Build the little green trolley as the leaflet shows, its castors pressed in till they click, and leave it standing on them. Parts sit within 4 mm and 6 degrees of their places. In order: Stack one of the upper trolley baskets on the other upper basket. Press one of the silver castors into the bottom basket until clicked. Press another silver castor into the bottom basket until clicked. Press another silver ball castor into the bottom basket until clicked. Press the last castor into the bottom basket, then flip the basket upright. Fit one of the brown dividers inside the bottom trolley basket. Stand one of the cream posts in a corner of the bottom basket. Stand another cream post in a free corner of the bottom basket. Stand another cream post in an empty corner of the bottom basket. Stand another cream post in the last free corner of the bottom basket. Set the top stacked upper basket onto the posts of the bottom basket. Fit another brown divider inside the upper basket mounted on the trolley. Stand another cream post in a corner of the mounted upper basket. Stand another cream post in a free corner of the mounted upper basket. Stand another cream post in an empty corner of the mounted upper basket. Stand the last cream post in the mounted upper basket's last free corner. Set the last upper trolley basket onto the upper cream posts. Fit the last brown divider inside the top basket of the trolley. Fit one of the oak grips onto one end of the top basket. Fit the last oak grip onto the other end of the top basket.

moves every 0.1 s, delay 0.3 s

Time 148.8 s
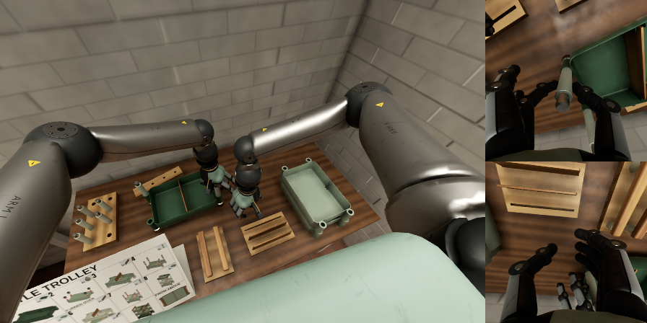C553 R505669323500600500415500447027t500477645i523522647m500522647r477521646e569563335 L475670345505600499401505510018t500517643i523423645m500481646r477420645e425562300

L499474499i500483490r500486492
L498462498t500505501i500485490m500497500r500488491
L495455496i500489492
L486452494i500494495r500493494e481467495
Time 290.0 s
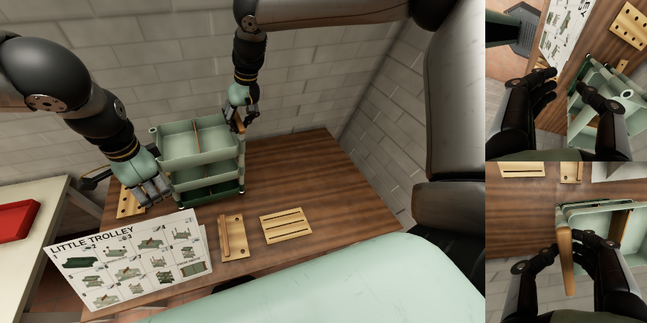C552 R499602364489599497405488472015t500482644i523514646m500515646r477515646e569513327 L446604306500600500440500580030t500525645i523477646m500477646r477477647e388507265

hold
Rt500530484i500482492m500482492r500480491 L506509497500495500500t500502500i500497500m500497500r500497500
R501498499t500511496i500494498m500493498r500493498 L513519495500490500500t500504500i500495500m500496500r500496500
R501498499t500499500i500501500m500501500r500501500 L519528493500486499500i500496500m500496500r500496500
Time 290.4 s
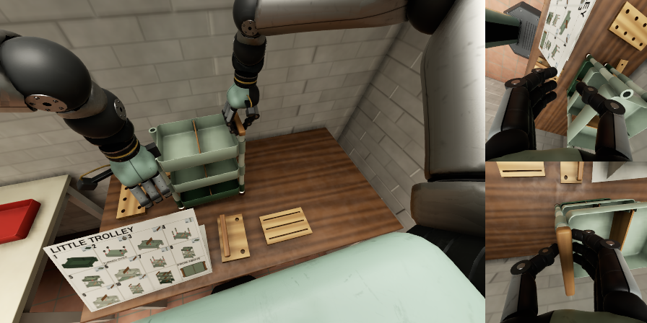C552 R499603364489599497405489472015t500482644i523514646m500515646r477515646e569513327 L446604306500600500440500580030t500525645i523477646m500477646r477477647e388507265

L524535492500482499500
Rm500501500r500501500 L526540491500479499500e516524529
Rt500500499i500501500 L527541490500479498500e517526528
Rt500498500i500503500m500502500r500502500 L526540490500479498500e518529527
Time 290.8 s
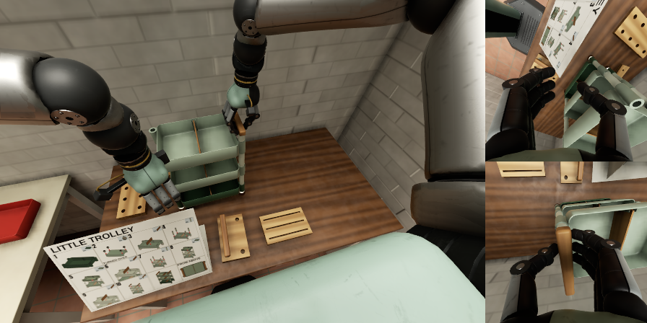C552 R499603364489599497405489472019t500480644i523516647m500516647r477516647e570513327 L452614304501600500427501569037t500528645i523473646m500474646r477474647e392514274

R500496498t500493500i500509499m500509499r500509499 L526540490500478498500e520532526
R500487498t500488501i500512500m500512500r500512500 L527541490500478498500
R500476499t500489501i500511500m500512500r500512500 L527541490500479498500
R500467499r500507500e494482491 L526540491500479499500
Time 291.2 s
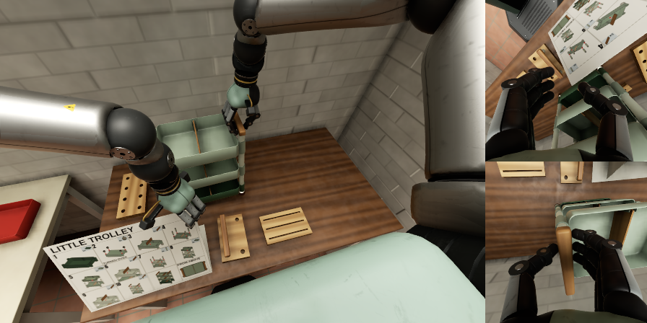C552 R499602364489599498405488472022t500478644i523518647m500518647r477518647e569513327 L464632300503600500409503542038t500529645i523473646m500473646r477473647e400526286

R500462498t500497500 L526541490500479499500
R500466498 L525541490500480498500
R499475498 L523541491500481498500e520538510
R499487499 L518541494500485499500e520537506
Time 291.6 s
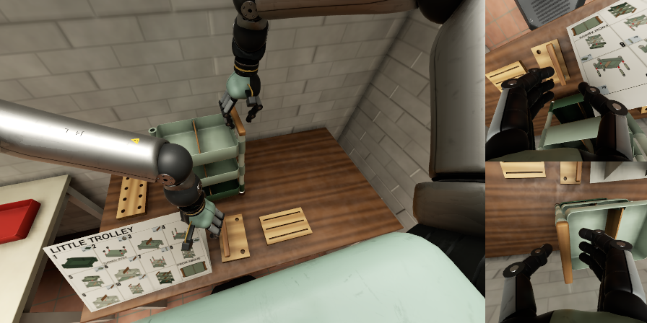C552 R499591364488599498405488472045t500467645i523530646m500530647r477530647e569506323 L476651296505600500401505510038t500529645i523473646m500473646r477473647e411543296

R500496499 L513541495500489499500e515537502
L508535496501493499500e509529500
L502525498
L500513499
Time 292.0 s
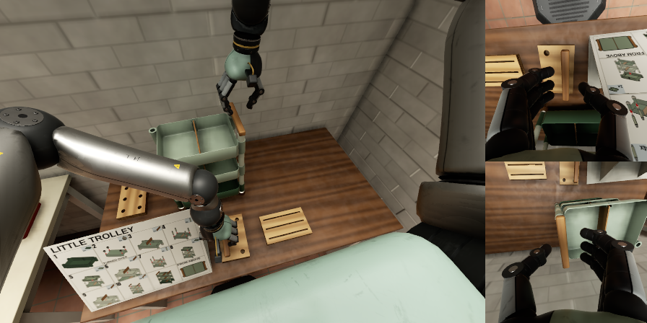C552 R499582364488599498405488471046t500467645i523530646m500531647r477531647e568503321 L486670294506600501401506484038t500529645i523473646m500473646r477473647e419560299

L499503499
hold
hold
L500499499
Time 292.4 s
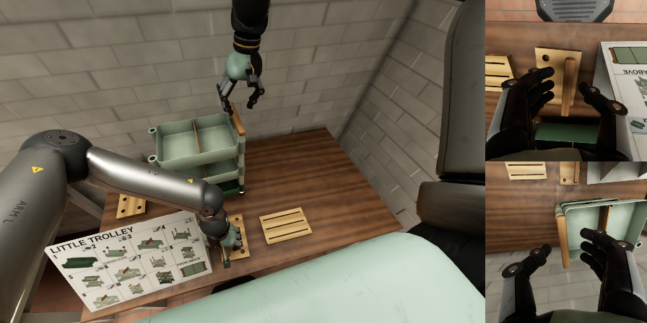C552 R499582364488599497405488472046t500467645i523530646m500531647r477531647e568503321 L487679293507600502402507480038t500529645i523473646m500473646r477473647e421565299

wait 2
R499500498
hold
R499499498
hold
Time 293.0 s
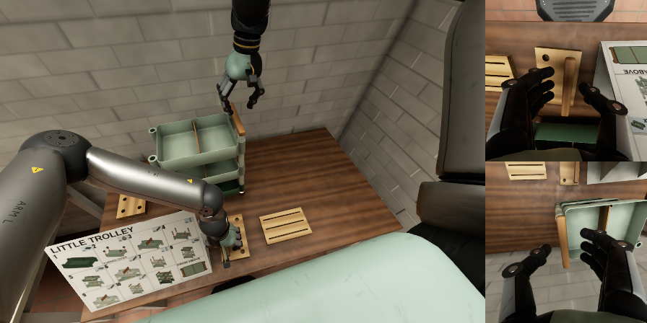C552 R499583364488599497405488472046t500467645i523530646m500531647r477531647e568503321 L487679293507600502402507480038t500529645i523473646m500473646r477473647e421565299

hold
L499511498r500501500
L498523497499499500500t500496500i500502500m500502500r500503500
L499526497t500499500i500501500m500501500r500502500
L500521499t500498500i500501500m500501500
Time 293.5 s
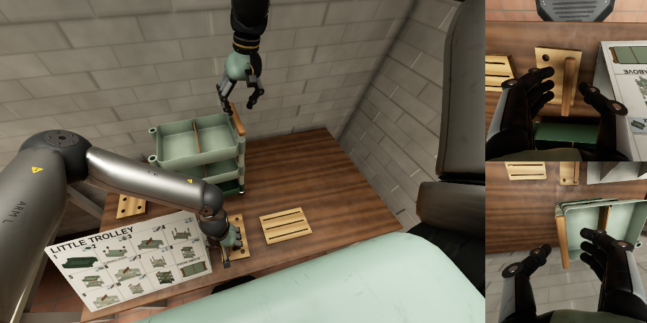C552 R498582364488599497405488472046t500467645i523530646m500531647r477531647e568503321 L487682293507600502402507480038t500529645i523473646m500473646r477473647e421567299

L500513499i500501500m500501500
hold
hold
hold
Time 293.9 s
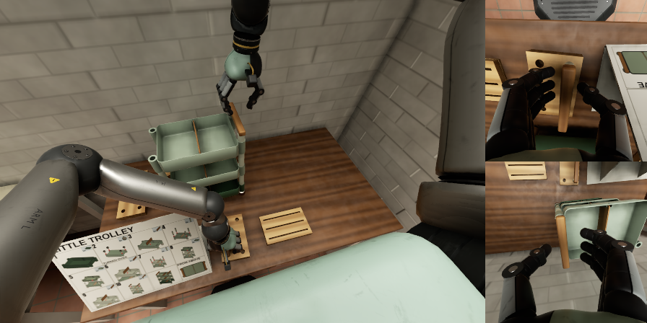C552 R498583364488599497405488472046t500467645i523530646m500531647r477531647e568503321 L487690292507600501402507480035t500527645i523474646m500474646r477475647e422574297

hold
Lt500499500i500501500m500501500r500502500
L500500499t500496500i500505500m500504500r500505500
L500501499m500504500r500505500
Lt500496500i500505500m500504500r500505500
Lt500496500i500505500m500504500r500505500
Lt500496500i500505500m500504500r500505500
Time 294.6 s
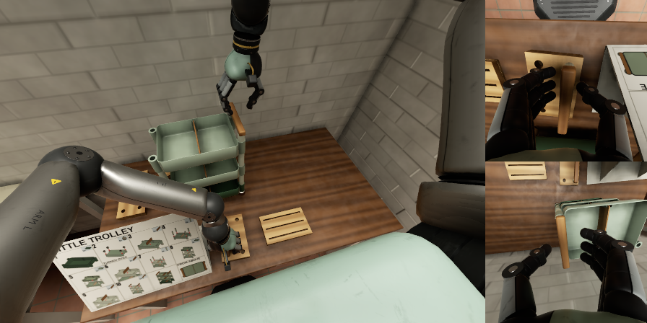C552 R498583364488599497405488472046t500467645i523530646m500531647r477531647e568503321 L487690292507600501402507480030t500525645i523477646m500477646r477478647e422574297

Lt500496500i500505500m500504500r500505500
Lt500501500i500505500m500504500r500506500
Li500499500m500504500r500500499
Li500499500m500505500
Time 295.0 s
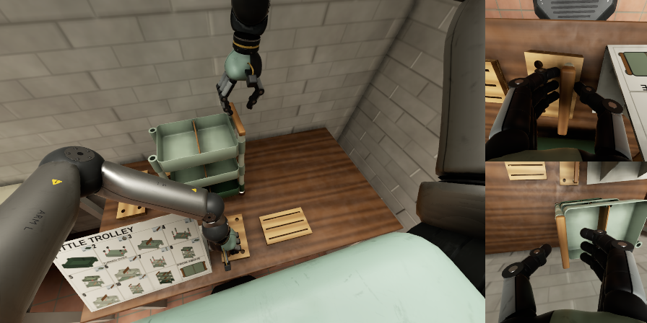C552 R498583364488599497405488472046t500467645i523530646m500531647r477531647e568503321 L487690293507600501402507480022t500521645i523483647m500482646r477483647e422574297

Lm500505500
L499497499t500491498i500505499m500503499r500506499
L499486499t500474489i500515495m500512495r500515495e499488503
L500474499t500461477i500522490m500520490r500522491e496480504
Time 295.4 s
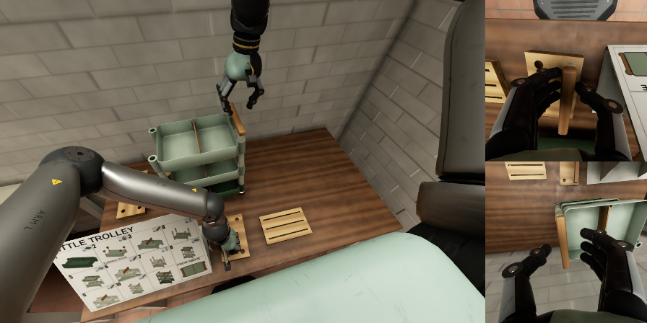C552 R498583364488599497405488472046t500467645i523530646m500531647r477531647e568503321 L487690293507600501402507480020t500523645i523483647m500485647r477484646e422574297

L500462499t500460473i500523489m500523488r500524489e494473504
L500453499t500460473i500524489m500524488r500525488e493466504
L500448499t500461474
L500447499
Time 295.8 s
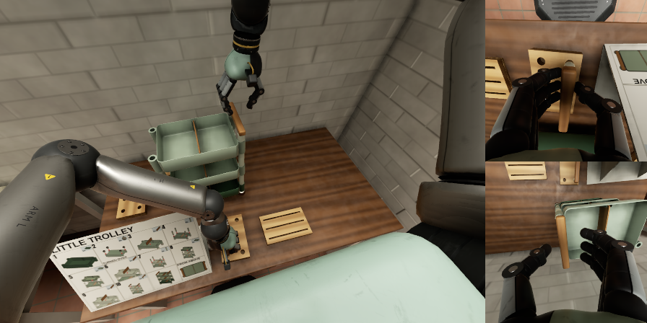C552 R498582364488599497405488472046t500467645i523530646m500531647r477531647e568503321 L487683292507600501402507480016t500519644i523486646m500486646r477486646e421566298

L500446499
L500447499e493461497
L500447499e493460495
L500447499e492462493
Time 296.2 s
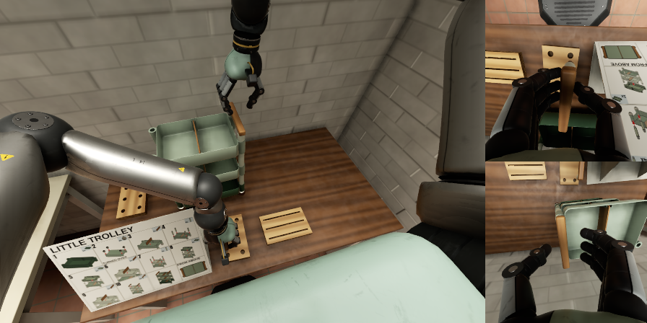C552 R498582364488599497405488472046t500467645i523530646m500531647r477531647e568503321 L487660293507600501402507480015t500519644i523486646m500486646r477486646e417550299

L500447499e493462490
L500448499e492465489
L499447499e490465486
L499448500e490467485
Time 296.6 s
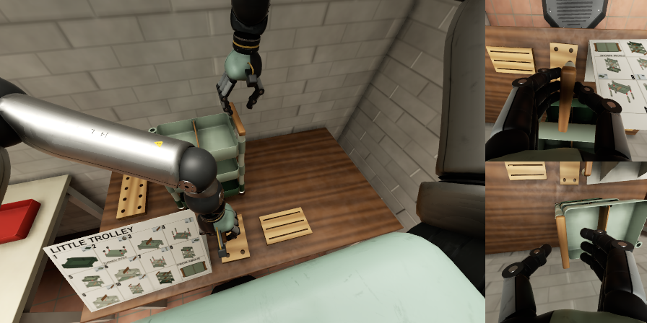C552 R498582364488599497405488472046t500467645i523530646m500531647r477531647e568503321 L487637293507600501402507480015t500519644i523486646m500486646r477486646e415533296

L496448503500500500500e488466481
L492448508e488458474
L487453514500499500500e486463472
L481456519e483475475
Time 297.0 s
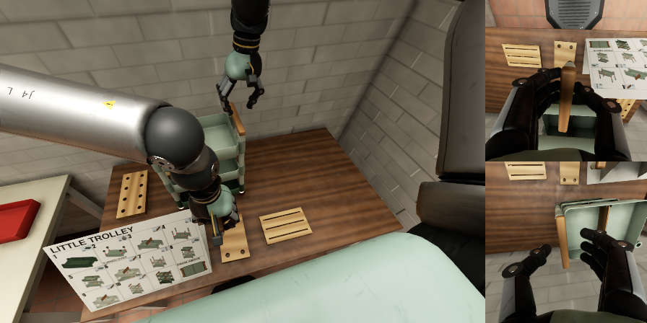C552 R498582364488599497405488472046t500467645i523530646m500531647r477531647e568503321 L486614293507600501402507480015t500519644i523486646m500486646r477486646e410517288

L474464526500498500500e483480475
L469474532500498500500e487481476
L467484535500498500500e489490484
L465491536500498500500e490499492
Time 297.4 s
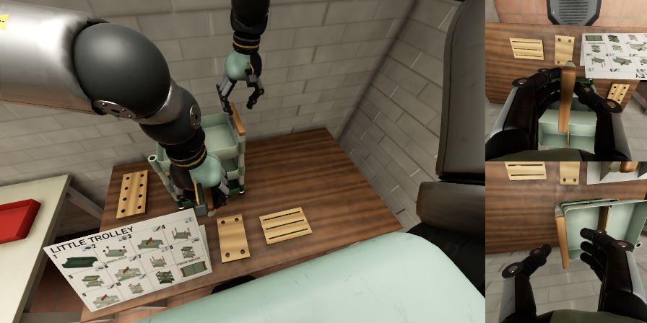C552 R498582364488599497405488472046t500467645i523530646m500531647r477531647e568503322 L479594301507600501403507478015t500519644i523486646m500486646r477486646e404504277

L465498536500498500500e493504498
L464502537500498501500e495506501
L463505537501497501500e498506504
L465505536t500462475m500525487r500526487
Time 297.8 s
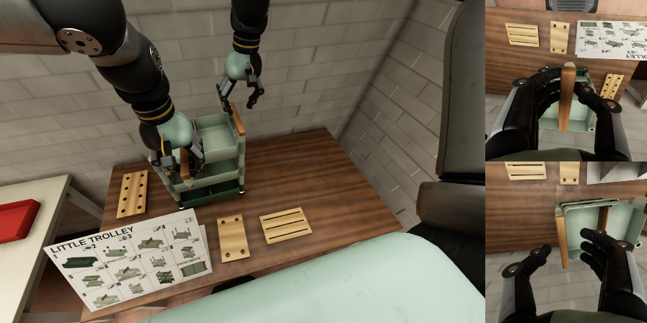C552 R498582364488599497405488472046t500467645i523530646m500531647r477531647e568503321 L463588319508600500403508475015t500519644i523486646m500486646r477486646e399502271

L466505535501498501500
L467504533501498501500
L474503527501498500500
L481502519
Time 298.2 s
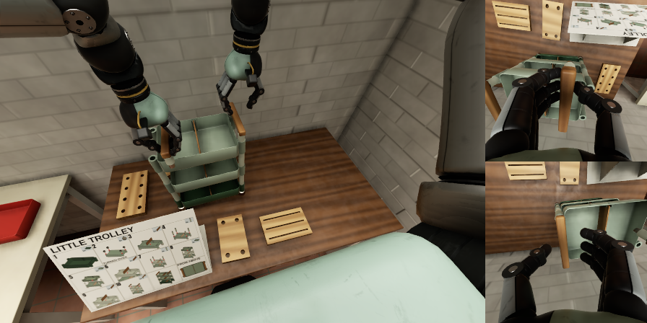C552 R498582364488599498405488472046t500467645i523530646m500531647r477531647e568503321 L449590333507600501404507472015t500519644i523486646m500486646r477486646e399505273

L490500509
L498499501
hold
hold
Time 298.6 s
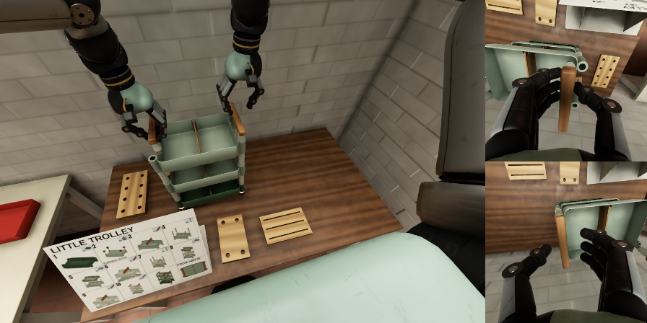C553 R499582364489599497405488472046t500467645i523530646m500531647r477531647e568503321 L438592344508600501405507470015t500519644i523486646m500486646r477486646e400507275

hold
hold
L492503496502500501500
L484507492504500501500e484502489
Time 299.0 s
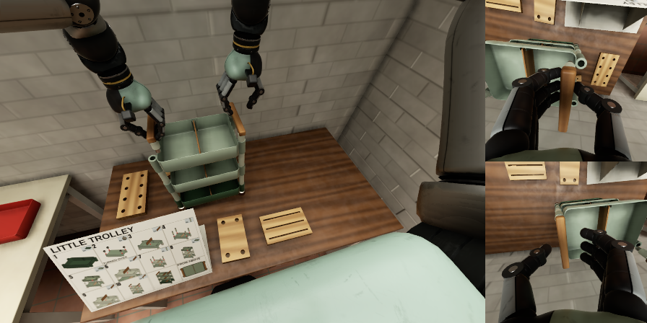C552 R499582364488599498405488472046t500467645i523530646m500531647r477531647e568503321 L438592344507600501405507470015t500519644i523486646m500486646r477486646e400507276

L484511492504500500500
L489513494503501500500
L495513497502501500500
L499510499
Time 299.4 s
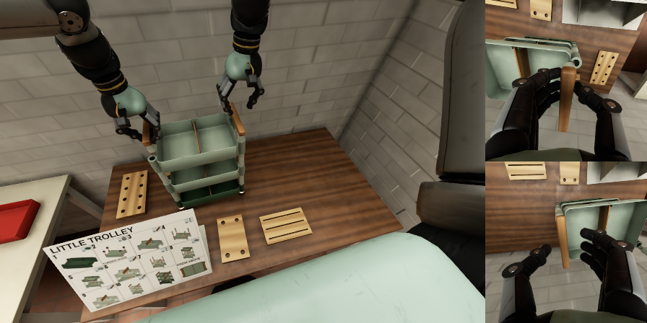C552 R499582364488599497405488472046t500467645i523530646m500531647r477531647e568503321 L433595342506600505405508470015t500519644i523486646m500486646r477486646e395508272

L501505499
hold
Lt500462476
hold
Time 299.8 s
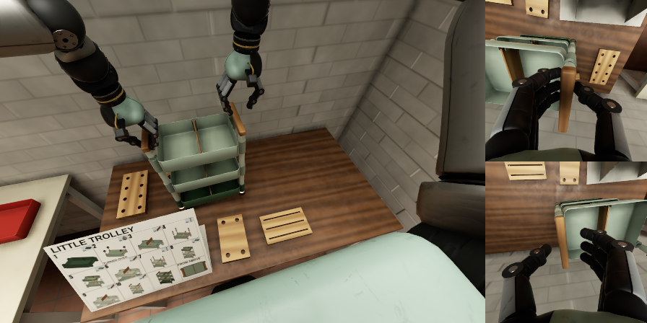C552 R499582364489599497405488472046t500467645i523530646m500531647r477531647e568503321 L431600342507600507405508471015t500519644i523486646m500486646r477486646e392510272

hold
hold
L501502499
L501505499
L501506498
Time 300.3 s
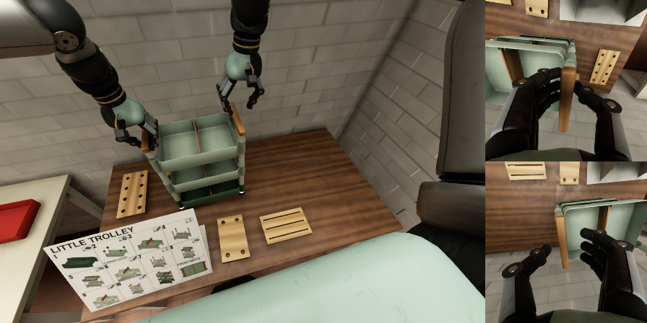C552 R499582364488599497405488472046t500467645i523530646m500531647r477531647e568503321 L431600342507600507405508471015t500519644i523486646m500486646r477486646e392510272

L500505498
L500503498
L500502499
hold
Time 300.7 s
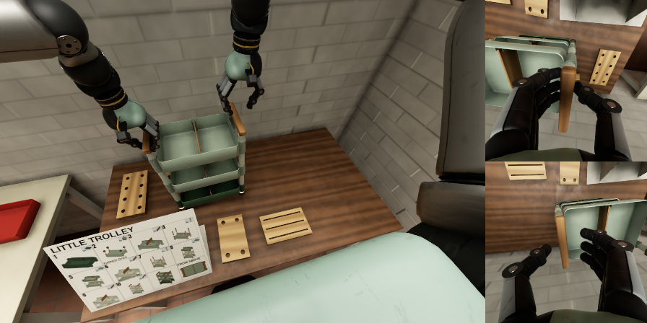C552 R499582364488599497405488472046t500467645i523530646m500531647r477531647e568503321 L432602342507600507405508471015t500519644i523486646m500486646r477486646e392512272

hold
Lt500462477r500527486
hold
R500498498t500498500i500503500m500502500r500502500 Lt500470485i500518493m500520491r500521491
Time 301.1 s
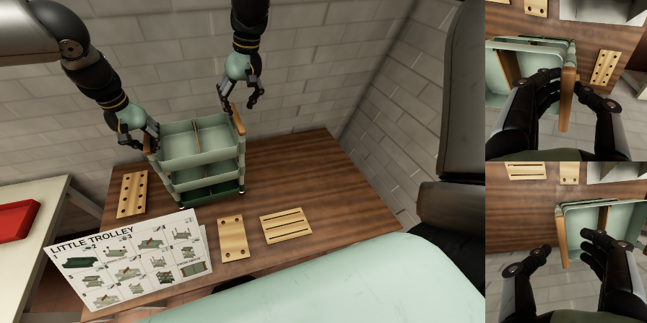C552 R499582364488599497405488472046t500467645i523530646m500531647r477531647e568503321 L431603342507600507405508471015t500519644i523486646m500486646r477486646e392512273

R500489495t500495500i500506500m500505500r500506500e495491494 Lt500489496i500506498m500507497r500507497
R501479491t500492500i500509500m500509500r500509500e494482488 L501499498t500501500i500499500m500499500r500499500
R501467487t500489500i500511500m500511500r500511500e495478484
R501460485t500488500i500511500m500512500r500511500e494474479 Li500499500m500499500r500499500
R501458484500500499500t500487500i500512500m500511500r500512500e492474478 Lt500500499
R502459484t500488500i500511500m500510500r500511500e492479480 Lt500502500i500497500m500497500r500497500
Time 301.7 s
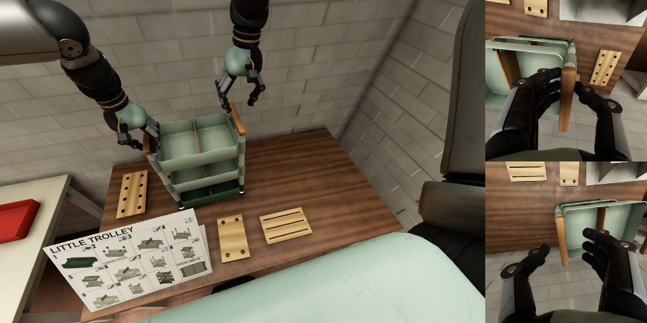C552 R499576362489599497405488471058t500462645i523537646m500537647r477537647e568496316 L432602342507600507405508471019t500521644i523485647m500485647r477484646e392512272

R501467487t500492500i500507500m500507500r500507500e492483482 L500499499t500507500i500491500m500491500r500491500
R501476490e492485483 L500497499t500513501i500488500m500488500r500488500
R501487495e493491490 L501488499t500513501i500487500m500487500r500487500
L502478498t500513501i500488500m500488500r500488500
